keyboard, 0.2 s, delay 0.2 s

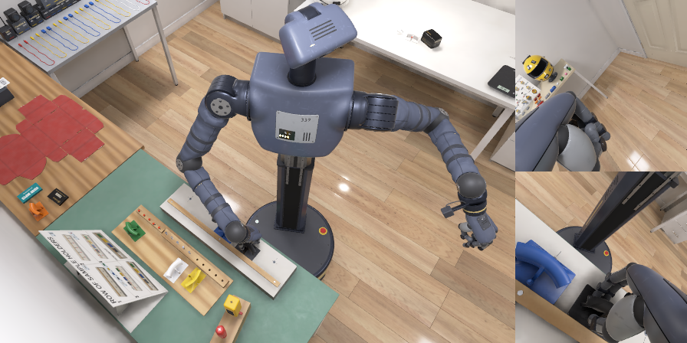R -95 1373 554, -15 96 -24, 56 28 78, 21, tips 15 29 124, 24 65 125, 6 65 125, -10 40 62, -22 40 56. L 613 1101 436, 0 100 0, -53 0 85, 0, tips 21 -44 80, 18 -47 124, 6 -44 74, -10 -40 66, -22 -38 60. Base. Camera 1444, -3 84 55, 100 3 0

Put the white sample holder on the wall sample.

R> d2 r16 w4
